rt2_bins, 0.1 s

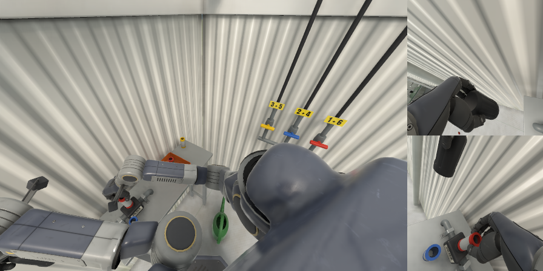R 499 15 145, 0 0 -100, 74 68 0, 24, tips 15 28 124, 21 66 125, 4 69 125, -12 61 122, -28 64 109. L 456 226 256, 0 0 -100, -57 -82 0, 47, tips 15 -16 124, 21 -79 125, 4 -78 125, -13 -71 121, -28 -74 109. Base. Camera 93 -59 722, 53 -52 -68, -70 -71 0

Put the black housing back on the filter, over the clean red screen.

0 128 128 128 128 128 128 231 128 125 130 128 130 129 128 129 128 128 128 128 128 128 128 128 128 128 128 128 128 170 128 128 128 128 128 128 128 128 128 128 128 128 128 128 128 128 128 128
